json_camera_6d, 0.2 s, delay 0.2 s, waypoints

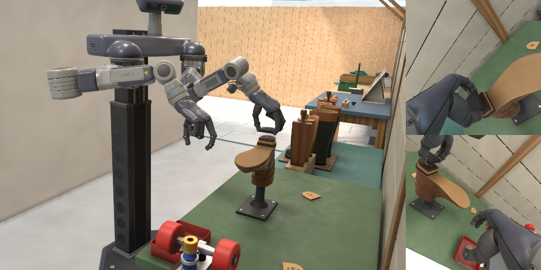R -14 25 1063, -3 96 27, 87 16 -46, 58, tips 15 10 124, 24 83 125, 6 84 125, -10 40 66, -21 39 60. L 224 -20 1195, 9 90 42, -87 -14 47, 44, tips 15 -17 124, 23 -76 125, 6 -76 125, -10 -43 56, -22 -42 51. Base. Camera 599, 4 -96 -28
{"right": {"position": [-0.014, 0.025, 1.063], "rotation": [0.484, -0.226, 0.845, 0.874, 0.157, -0.459], "gripper": 0.058, "thumb": [0.015, 0.010, 0.124], "index": [0.024, 0.083, 0.125], "middle": [0.006, 0.084, 0.125], "ring": [-0.010, 0.040, 0.066], "little": [-0.021, 0.039, 0.060]}, "left": {"position": [0.224, -0.020, 1.195], "rotation": [-0.486, 0.410, -0.772, -0.869, -0.138, 0.475], "gripper": 0.044, "thumb": [0.015, -0.017, 0.124], "index": [0.023, -0.076, 0.125], "middle": [0.006, -0.076, 0.125], "ring": [-0.010, -0.043, 0.056], "little": [-0.022, -0.042, 0.051]}, "base": [0.000, 0.000, 0.000]}

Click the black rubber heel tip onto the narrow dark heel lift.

{"right": {"position": [-0.017, 0.027, 1.061], "rotation": [0.485, -0.225, 0.845, 0.874, 0.159, -0.459], "gripper": 0.059, "thumb": [0.015, 0.010, 0.124], "index": [0.024, 0.083, 0.125], "middle": [0.006, 0.083, 0.125], "ring": [-0.010, 0.040, 0.066], "little": [-0.022, 0.039, 0.060]}, "left": {"position": [0.224, -0.010, 1.198], "rotation": [-0.486, 0.401, -0.776, -0.870, -0.138, 0.474], "gripper": 0.031, "thumb": [0.018, -0.059, 0.109], "index": [0.021, -0.055, 0.120], "middle": [0.005, -0.056, 0.119], "ring": [-0.011, -0.043, 0.055], "little": [-0.021, -0.041, 0.052]}, "base": [0.000, 0.000, 0.000]}
